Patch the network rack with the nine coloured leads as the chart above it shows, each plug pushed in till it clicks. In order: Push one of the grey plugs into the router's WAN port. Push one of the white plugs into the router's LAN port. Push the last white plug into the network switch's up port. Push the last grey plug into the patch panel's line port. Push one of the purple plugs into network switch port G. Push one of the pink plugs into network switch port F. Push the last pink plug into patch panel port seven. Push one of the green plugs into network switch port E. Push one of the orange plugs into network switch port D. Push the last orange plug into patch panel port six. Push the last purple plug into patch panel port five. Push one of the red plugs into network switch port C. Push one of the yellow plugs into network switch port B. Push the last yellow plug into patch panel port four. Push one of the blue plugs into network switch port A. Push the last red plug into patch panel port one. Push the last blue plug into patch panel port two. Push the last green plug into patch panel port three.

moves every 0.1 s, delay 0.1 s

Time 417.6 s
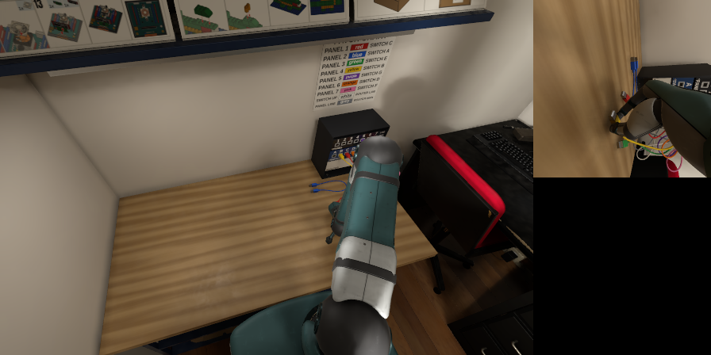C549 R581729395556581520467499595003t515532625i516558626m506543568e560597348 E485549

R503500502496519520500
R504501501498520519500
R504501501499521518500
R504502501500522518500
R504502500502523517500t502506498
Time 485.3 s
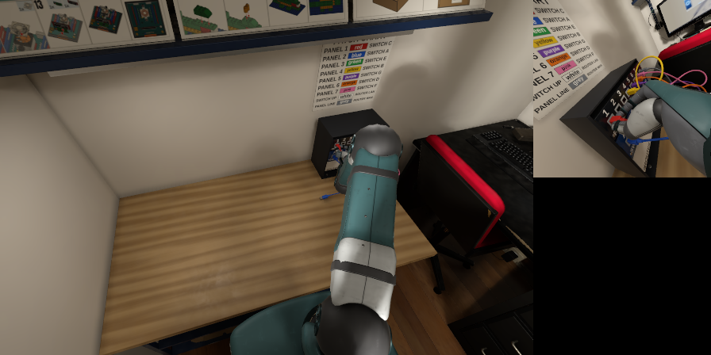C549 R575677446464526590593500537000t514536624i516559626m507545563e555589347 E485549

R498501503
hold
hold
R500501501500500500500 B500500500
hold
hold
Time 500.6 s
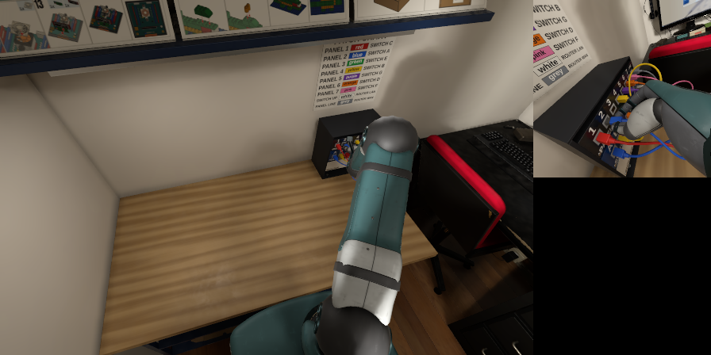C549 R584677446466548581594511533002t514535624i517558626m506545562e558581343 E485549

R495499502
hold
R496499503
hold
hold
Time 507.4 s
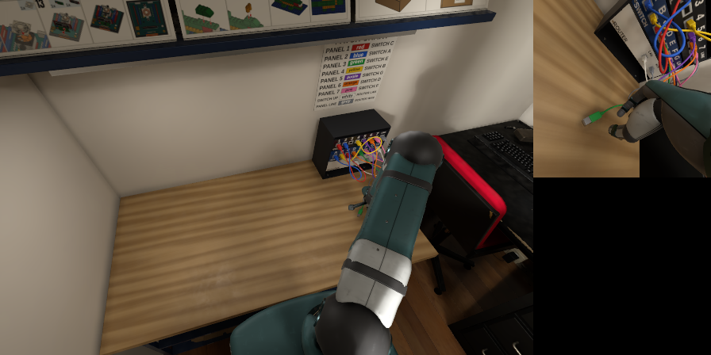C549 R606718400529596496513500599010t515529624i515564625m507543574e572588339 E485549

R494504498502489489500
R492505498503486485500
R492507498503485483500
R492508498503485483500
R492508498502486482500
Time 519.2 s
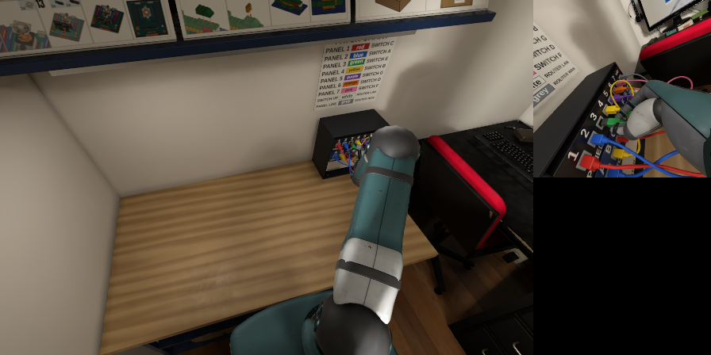C549 R594679445471533590596515525003t513531625i516554626m507545563e563588344 E485549

hold
hold
R498500500500500501500
hold
R499501502
R500502504
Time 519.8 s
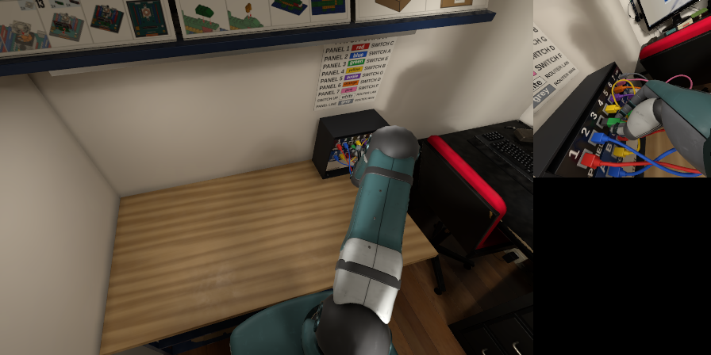C549 R593679445471532590596515525003t513531625i516554626m507545563e563588344 E485549

R500502504
R500502504
R499502504
R499502504
R499501505
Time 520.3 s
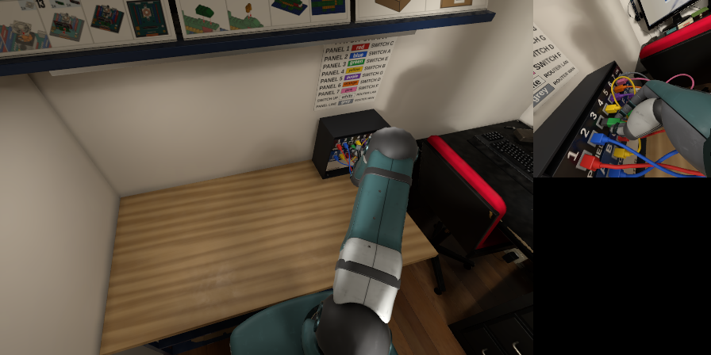C549 R593680446471532590595515525003t513531625i516554626m507545563e563589345 E485549

hold
hold
hold
hold
hold
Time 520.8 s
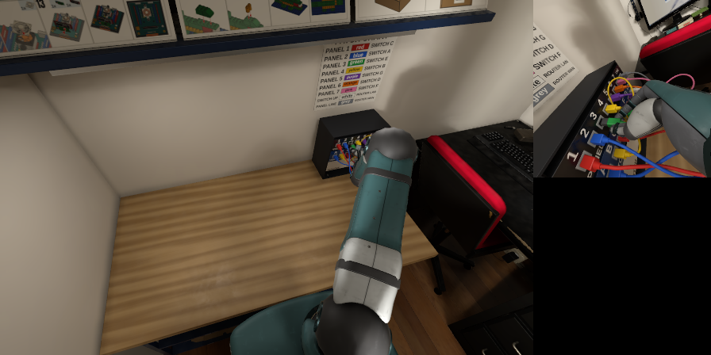C549 R594680447471532590595515525003t513531625i516554626m507545563e563590345 E485549

hold
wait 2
R498500503
R498500502
R498500501
hold
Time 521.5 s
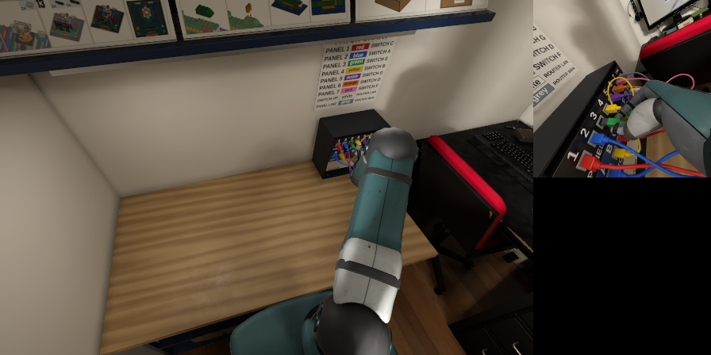C549 R593680447471532590595515525003t513531625i516554626m507545563e563589345 E485549

R498500503
hold
R498500504
R498500505
R498500504
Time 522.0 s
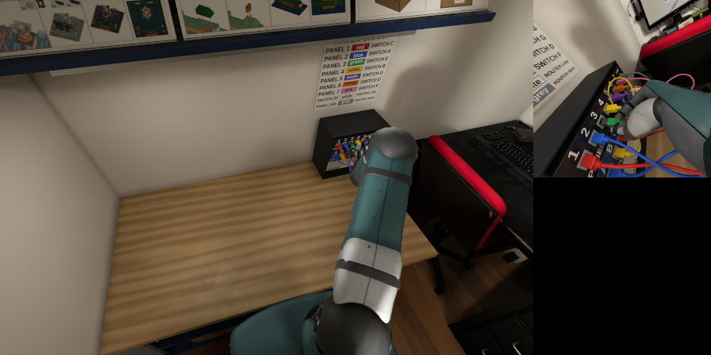C549 R593680447471532590595516526003t513531625i516554626m507545563e563589345 E485549

hold
hold
hold
hold
hold
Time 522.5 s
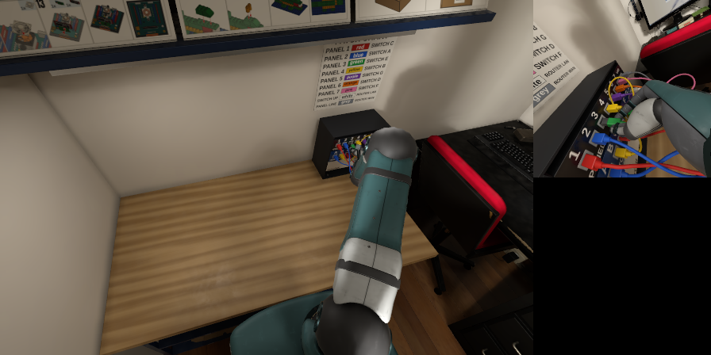C549 R593680447471532590595516526003t513531625i516554626m507545563e563589345 E485549

hold
hold
hold
R498499503
R498498504
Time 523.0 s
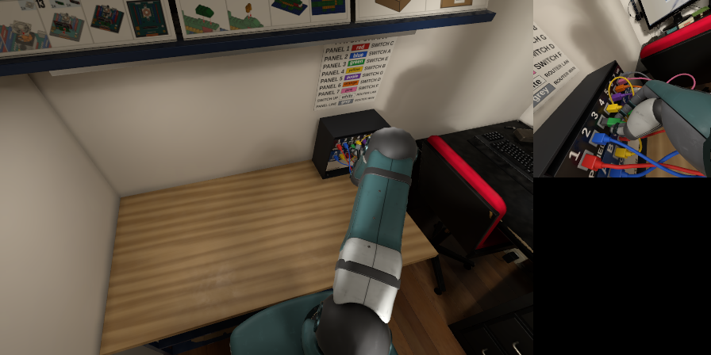C549 R593680447471532590595516526003t513531625i516554626m507545563e563589345 E485549

R498497504
R498496504
R497496505
R497495505501499500500
R497495505
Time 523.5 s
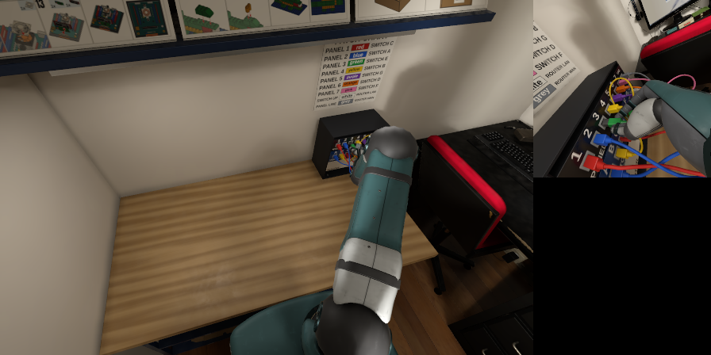C549 R593679447470533590595516526003t512532625i516555626m507545563e562589344 E485549

R497495505
R497495506
R497496506
hold
hold
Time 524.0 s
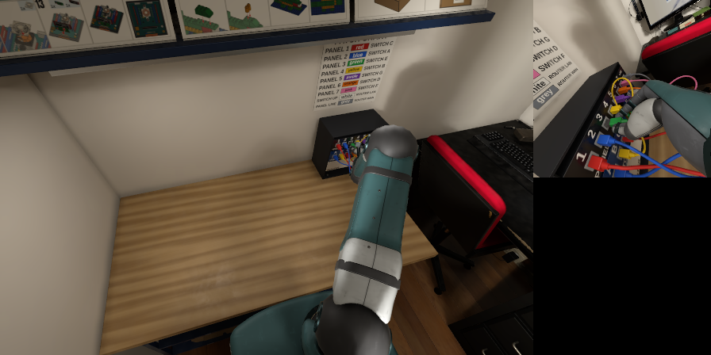C549 R592678448470532590595516526002t511534624i516557626m507545563e562588344 E485549

hold
R496497504
R495497504500499499500t506524491i505475489
R495497504t507535484i507465481m500500501
Rt508535483i508463479
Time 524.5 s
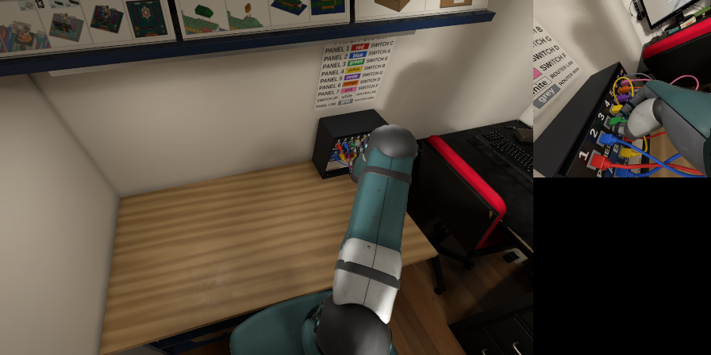C549 R591677448470533590595515527001t511535624i516557627m507545563e561587344 E485549

R496498505t508535483m500500499
R496498506m500500499
R494498508501499500500
R493498510
R493498512
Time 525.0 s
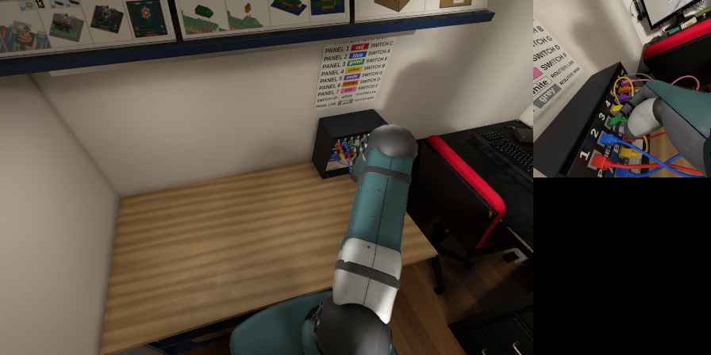C549 R591677449469533589595516527000t511536624i516557627m507545563e561587345 E485549

R492498513
R492499514501498499500
R491499515
R490499516
R490500516501498500500
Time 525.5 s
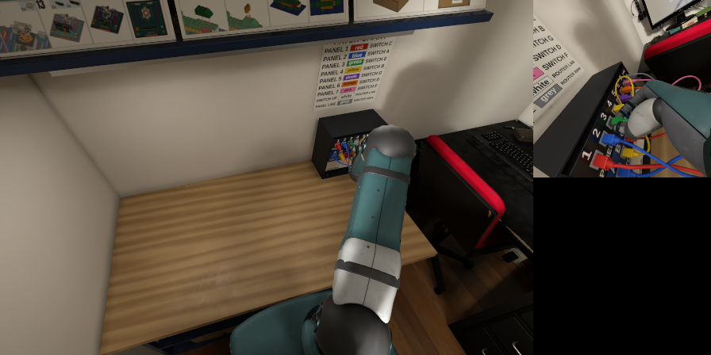C549 R590677450469533589595515527000t509537623i516558627m507545563e561588346 E485549

R493500513501499500500
R496501509
R497501508
hold
R495501509
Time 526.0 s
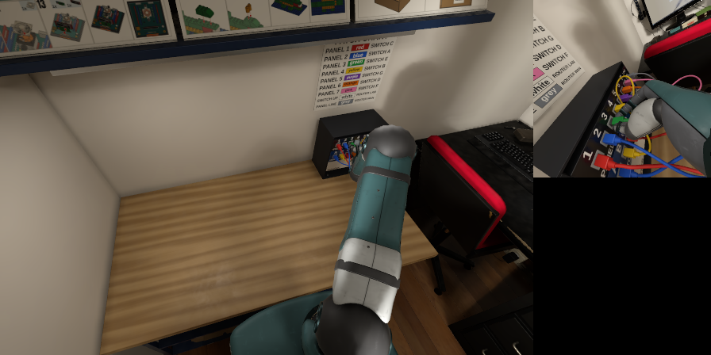C549 R591677450469532590595516527000t509537623i516558627m507545563e561588345 E485549

R496501509500499500500
hold
hold
R497501506t510533485i508463480
R499501503501500499500t508525490i505472486m500500502
R498501503t507508497i502490495m500500504
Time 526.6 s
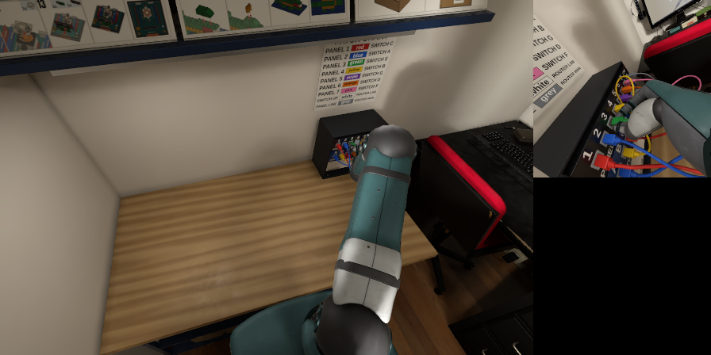C549 R591677450469533589595516527000t509537623i516558627m507545563e561588345 E485549

Rt505496500i499504498m500499508
Rt505494501i499506499
R498500503t505496501i499507500m499500505
R499501502504499497500t505496501i498508501m499500505
R500502501508499495500t505495501i498509501m499500505
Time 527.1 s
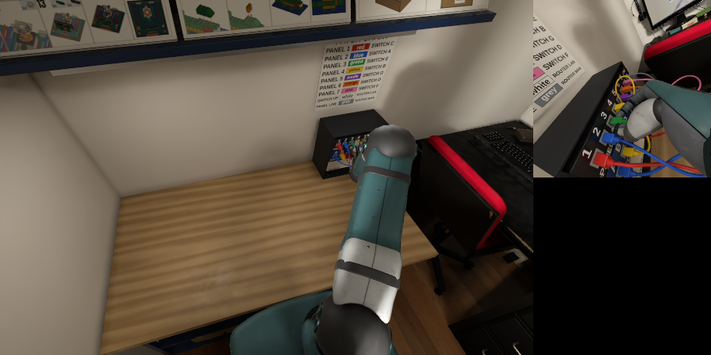C549 R591677449469532590595515527003t513533624i516558624m507544571e561588345 E485549

R500502499509500494500i498509501m500500505
R500502499508500495500t502495501i498509501
R500502499507500496500t501495501
R499502499505500496500i499507501m500500501
R499501500503500498500t499495500i499507501
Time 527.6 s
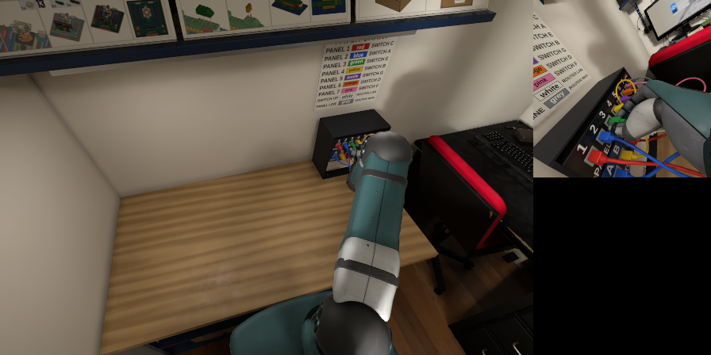C549 R591678447471523593596502529007t518531624i515563625m506544577e563594346 E485549

R499501501t498495500m500499500
Rt497495501m500499499
Rt497494501i499506501
Rt497494501m500499499
Rt497494501i499505501m500500498
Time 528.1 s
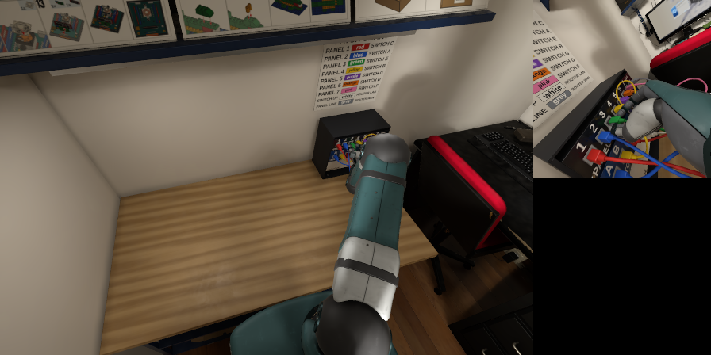C549 R591678447472521594596500529007t517531624i515564625m506543577e563595347 E485549

Rt497494501
Ri499504501
Rm500500498
Rt499501501i500498501
R500501500t500503500i501496500m500500499
Rt500504500i501494500
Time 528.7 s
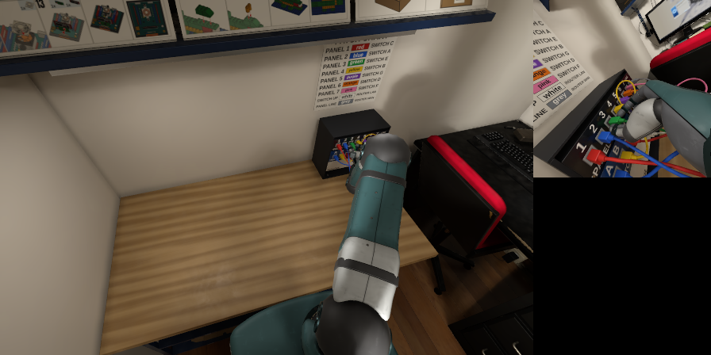C549 R591678447472521594596500529008t515531624i515564626m506543574e562595347 E485549

Rt500505500i501493500
R500500500t500499500i500494500
Rt501505499i501494498
Rt501513496i502487495m500500497
Rt502519494i503482493
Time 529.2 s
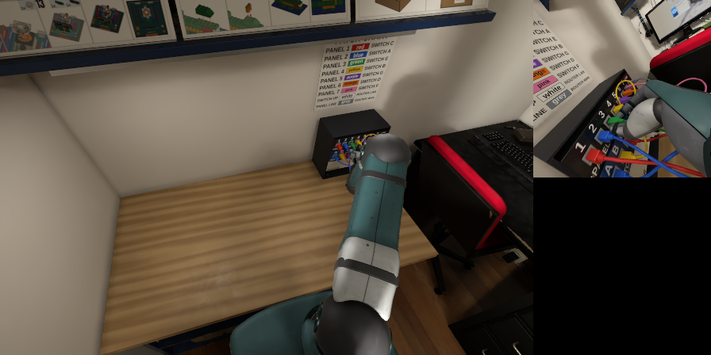C549 R591678447472521594596500529003t515532625i516558626m506543574e563595346 E485549

Rm500500497
Rm500500497
Rm500500497
Rm500500497
hold
Rm500500497
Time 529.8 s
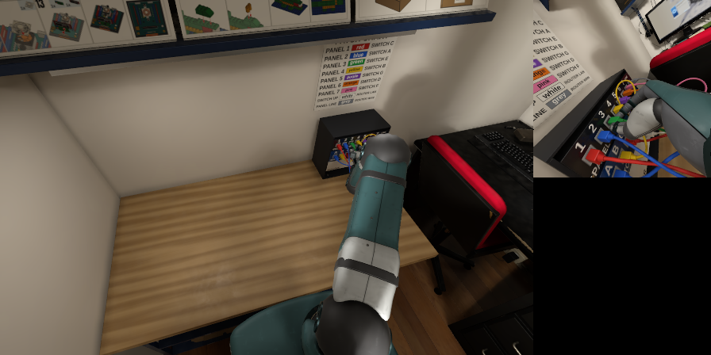C549 R591678447472521594596500529002t515534624i516557626m506544568e563595346 E485549

hold
R500500500
Rm500500497
hold
hold
Rm500501498
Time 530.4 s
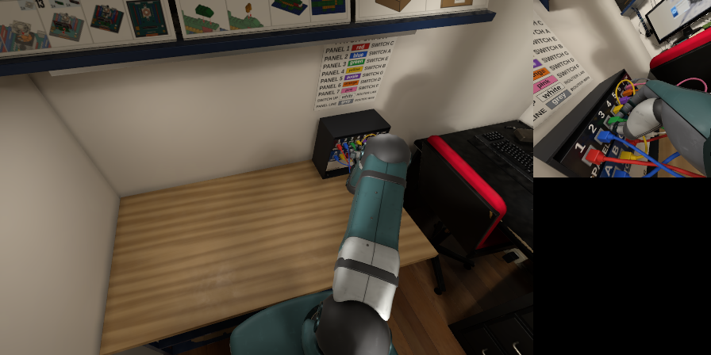C549 R592678447472521594596500529002t515534624i516557626m507544564e563595346 E485549

Rt503526490i505475489m500501500
R498499500t504535484i507467482
R498498500t504535483i507466481
Rt504535483m500500499
R498499501
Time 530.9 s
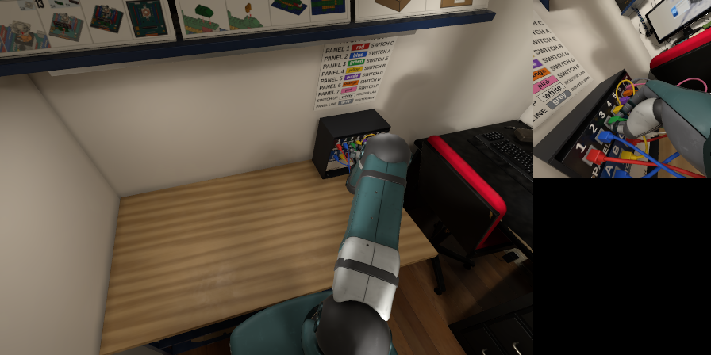C549 R591678447472521594596500529001t515535624i516557626m507545564e562595346 E485549

R497499502
R497500504500499500500
R496500506
R495499507
R495499509
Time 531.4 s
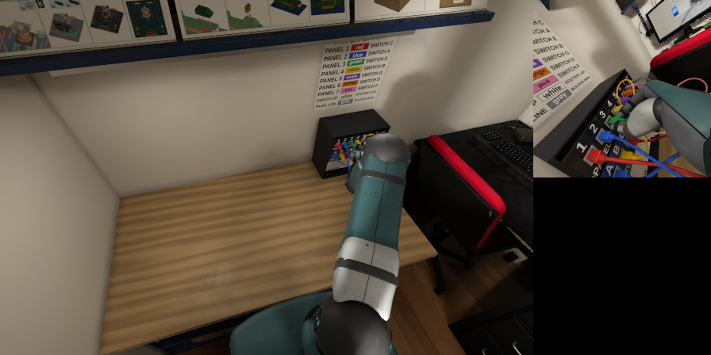C549 R591678448471521593596500529001t515535624i516557626m507545563e562595347 E485549

R494500510
R494500511500499499500
R493499512
R492499510500499500500
R494500508
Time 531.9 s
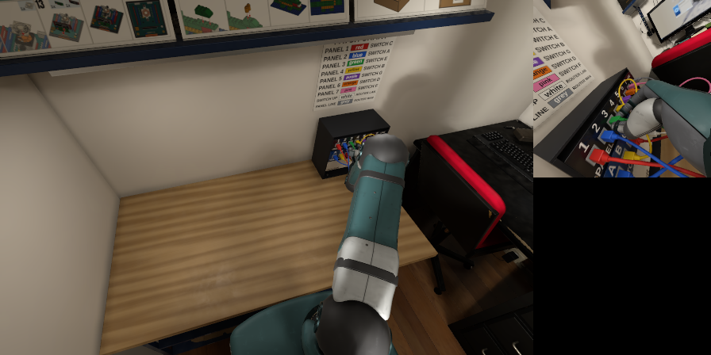C549 R590678450471521593595500530000t514536624i516558626m507545563e561595347 E485549

R498500504501500500500
R499500502
hold
hold
R498501502t505533484
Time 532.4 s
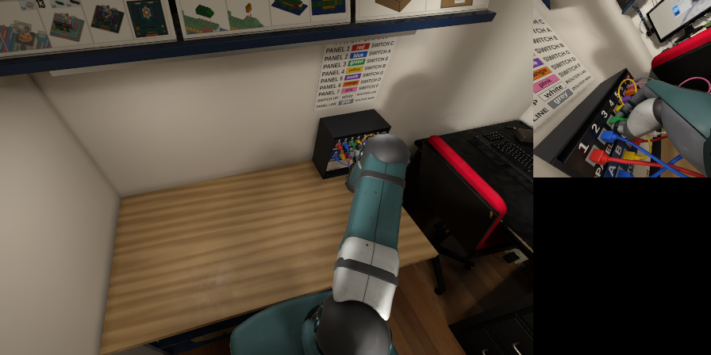C549 R591678449471520594596500529001t514536624i516558626m507545563e562595347 E485549

R500501501500500499500t504525489i505473487m500500502
Rt502509497i502491496m500499505
Rt500497500i499503499m500497508
R500499500t500496500i499505499m499499509
R500496497t500496500i499505500m499500508
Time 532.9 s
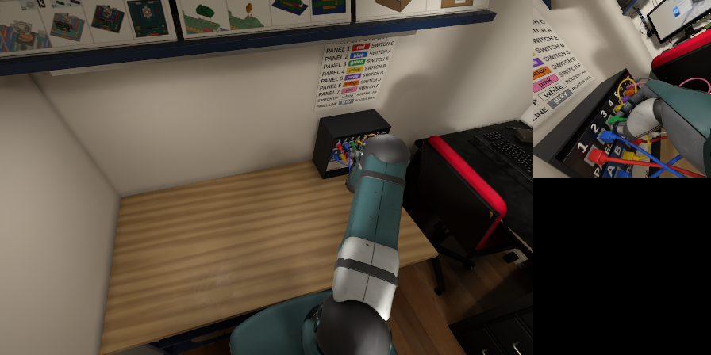C549 R591678448472521594596499529002t515533624i516559625m507543569e563596347 E485549

R500490490500500500500t500496500i499506500m499502506
R499483482499501498500m500501504
R498478468498501494500t500499500i500501500m500500501
R497477456497501489500t500501500i500499500m500500499
R497481452495500482500m500500498
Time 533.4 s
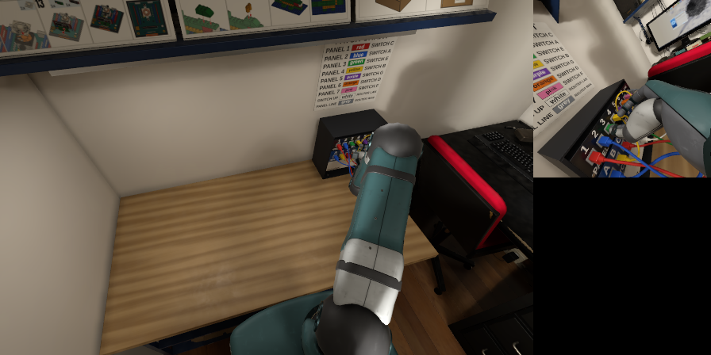C549 R591670437474525593596494528010t515529624i515565625m506544576e563585343 E485549

R496487454492499474500i500499500
R496494460491498470500
R496498465490498469500
R496501468489498469500
R496503471490498470500
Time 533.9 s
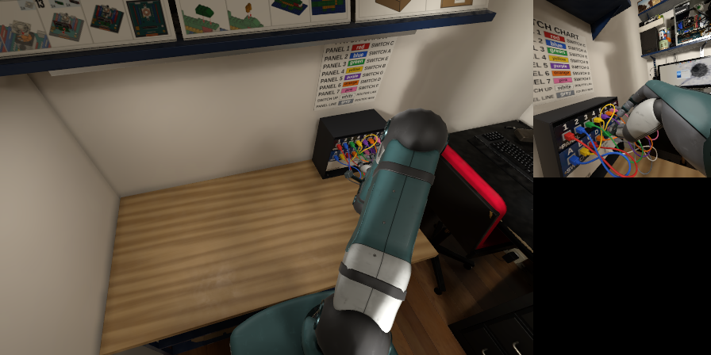C549 R591666414491549587581453534008t515530624i516563625m506544574e564572335 E485549

R496503474490498471500
R496503478491499475500
R497503483493499481500
R498503489495499486500
R499502494
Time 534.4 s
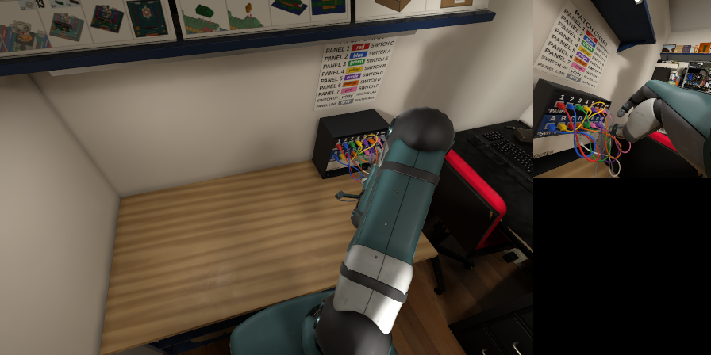C549 R590668401515561578552428546008t515530624i516563625m506544574e564570333 E485549

R500500498499500498500
R500500500
hold
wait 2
Rt500492500i500508500
hold
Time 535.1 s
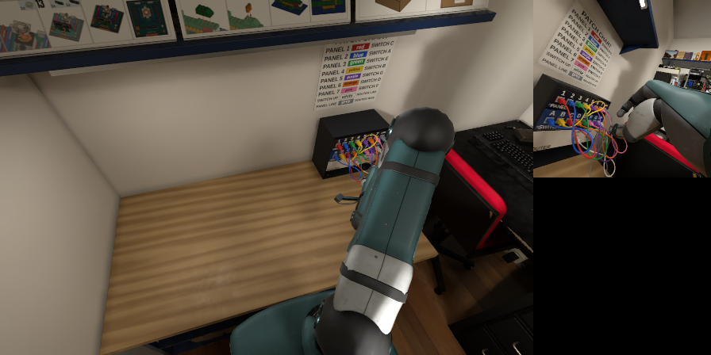C549 R590668400518561577549427547008t515530624i516563625m506544574e564570333 E485549

hold
hold
hold
hold
hold
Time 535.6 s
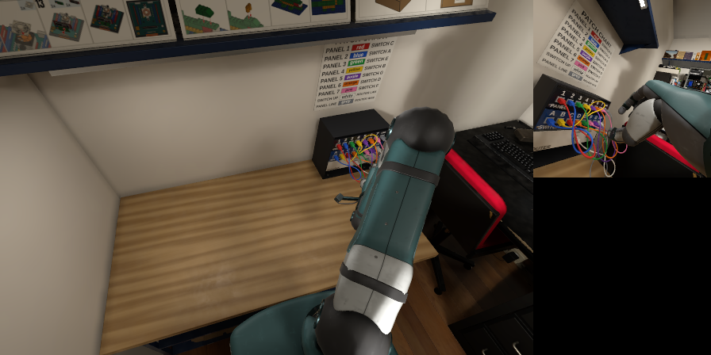C549 R590668400518561577549427547020t515523624i516571625m506544574e564570333 E485549

hold
hold
hold
hold
hold
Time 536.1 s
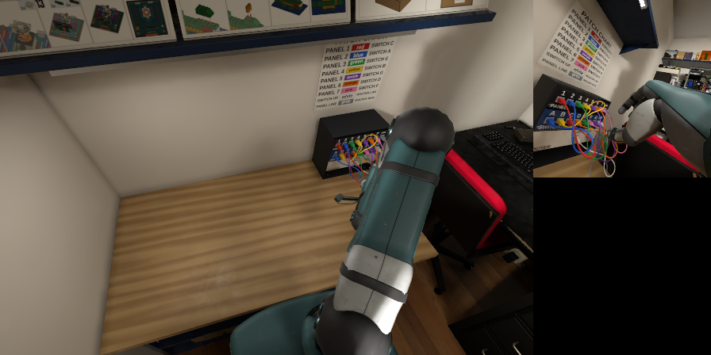C549 R590668400518561577549427547020t515523624i516571625m506544574e564570333 E485549

done
